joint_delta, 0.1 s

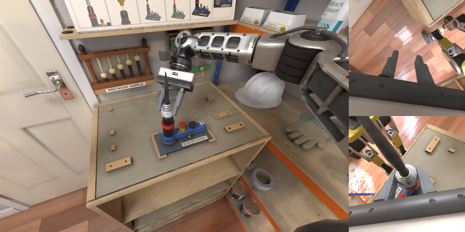R joints 94 25 -101 67 -39 94 -103, 439 -72 186, -56 43 -71, 61 79 -1, 41. L joints 125 79 -105 128 107 -101 4, 310 309 239, 0 0 -100, -71 -70 0, 35. Torso joints 473. Base. Head -13 44. Camera 120 -19 470, 70 -16 -69, -23 -97 0

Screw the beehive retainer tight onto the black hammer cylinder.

R524601477641515326654490 L501499501498501499499500 T499 B500500500
